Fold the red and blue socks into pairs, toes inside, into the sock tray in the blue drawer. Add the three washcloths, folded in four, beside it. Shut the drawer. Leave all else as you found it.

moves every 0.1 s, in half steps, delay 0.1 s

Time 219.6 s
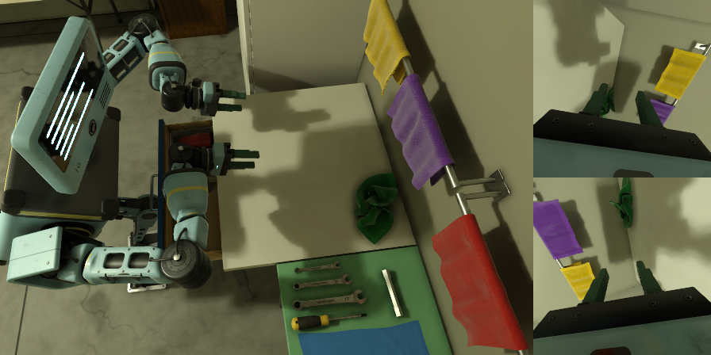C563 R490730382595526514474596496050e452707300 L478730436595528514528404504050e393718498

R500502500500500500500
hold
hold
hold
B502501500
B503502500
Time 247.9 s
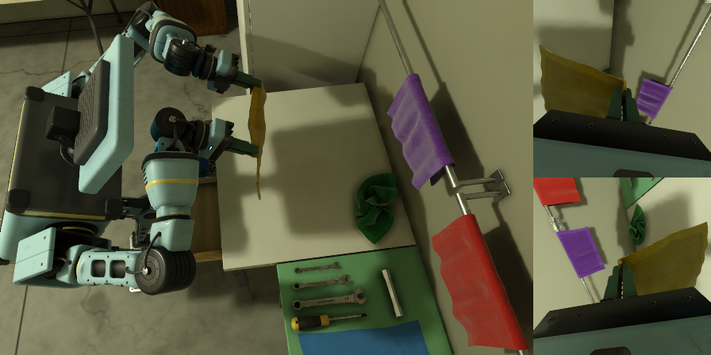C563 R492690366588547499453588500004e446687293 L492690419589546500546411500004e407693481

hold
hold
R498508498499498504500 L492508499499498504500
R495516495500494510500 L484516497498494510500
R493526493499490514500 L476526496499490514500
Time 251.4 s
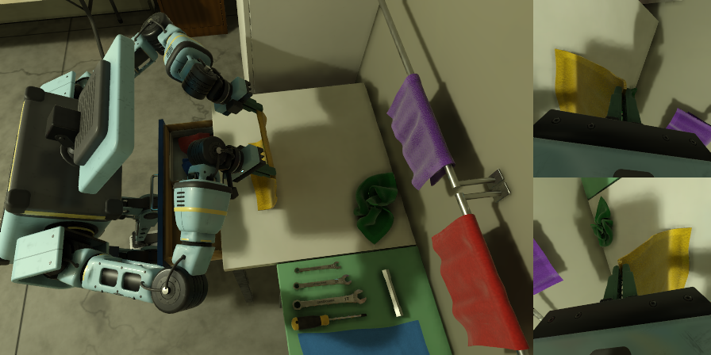C563 R502717365569571513430571488004e451703286 L492717419569571513570429513004e415698475

R524528504 L524528504
R524530504 L524528504
R524528504 L524528504
R524528504 L524528504e505508497
R524528504 L524526504
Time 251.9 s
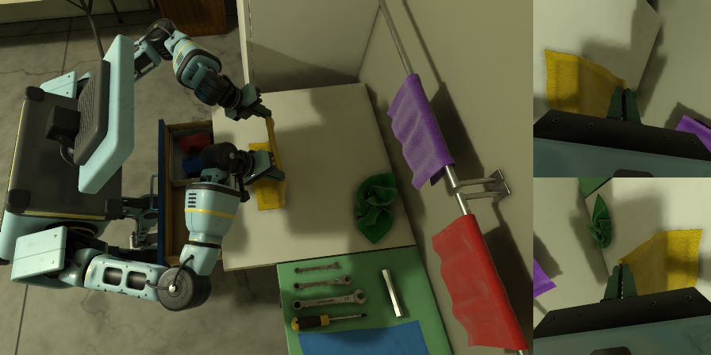C563 R509725366570571513430571488004e453707287 L499725420569571513570429513004e417702474

R524526504 L524526504
R524526504 L524526504
R524528504 L524528504
R524528504 L524528504
R524528504e502504509 L524528504
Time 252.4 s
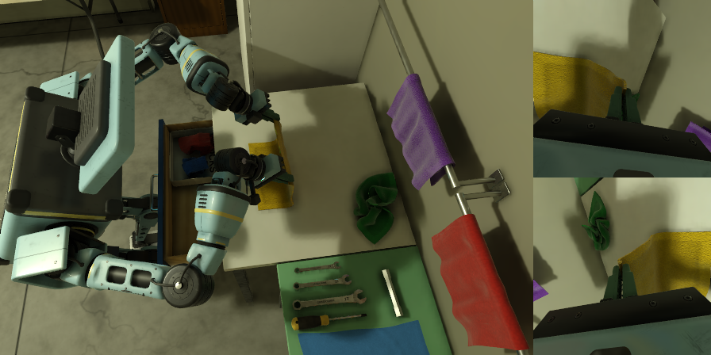C563 R515732367570571513430571488004e454712289 L505732421570571513569429513004e419706473

R522528504e502504509 L524526504
R518520503e503510507 L518520503
R512516502 L512516502
R506506501 L506508501
hold
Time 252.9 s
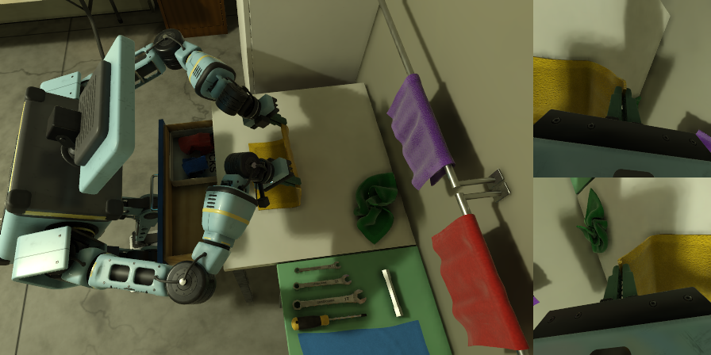C563 R521739368570571513430571488004e455714291 L511738422570571513569429513004e421709471

hold
hold
hold
R492502499 L492502499500502502500
R482506497 L484504497
R474510495 L476508498
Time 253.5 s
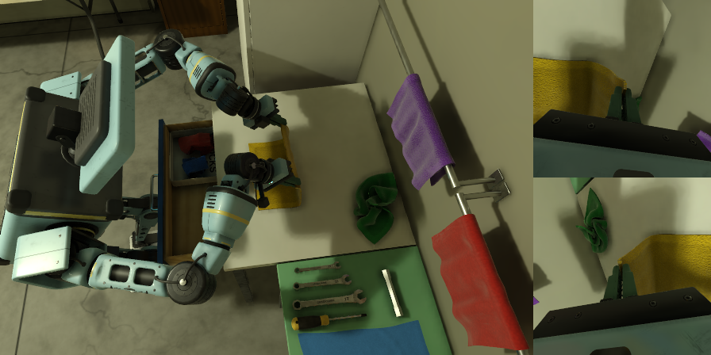C563 R520739368570571513430571488004e455714290 L510739422569571513570430512004e421709471

R469512494 L470512497498500500500
R466514496498500502500 L468514496
R468514496 L470514497
R470516495 L472516497
R472518495 L472518495500502500500e492498511
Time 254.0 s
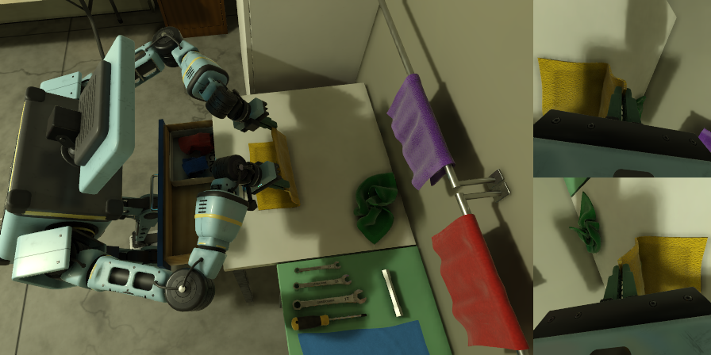C563 R512742367570571512430571487004e454716287 L502742421570571512570429513004e418711475

R472520495 L474520495e492500511
R474520497 L476520498
R476524496 L476526498
R478524496 L476524496
R478524496 L478524496
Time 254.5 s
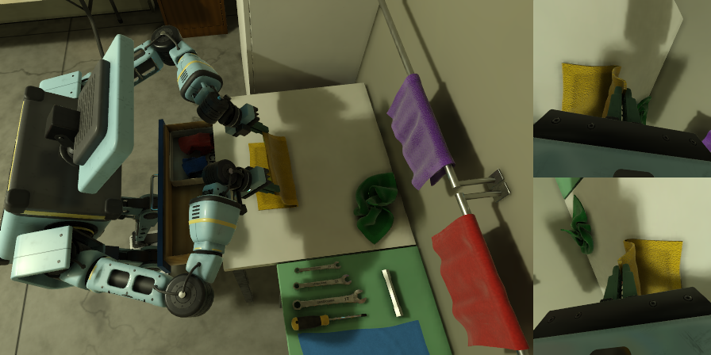C563 R505747366570571512430571487004e454718284 L496747420570571511570429512004e416712479

R478524496 L480524496
R480524496 L480524496
R482522497 L482522497
R484522497 L484522499
R484522497 L484522499
